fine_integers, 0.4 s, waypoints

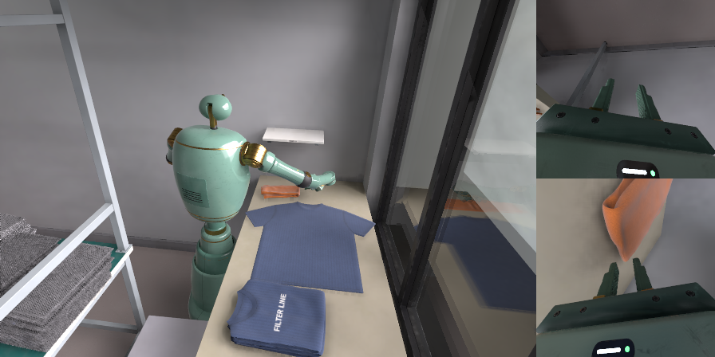R 548 -333 854, 21 79 -57, -21 61 77, 26. L 319 159 812, 31 1 -95, -2 100 0, 39. Base. Camera -1191 -948 1877, 79 40 -47, 46 -89 1
54795,-33345,85402,-1405,25508,12730,2621,31874,15942,81242,-341,28297,57,3937,0,0,0

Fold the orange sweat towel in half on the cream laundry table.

53383,-31051,89782,-2356,26149,9453,3021,31808,15926,81277,-340,28289,60,3938,-13,-6,2
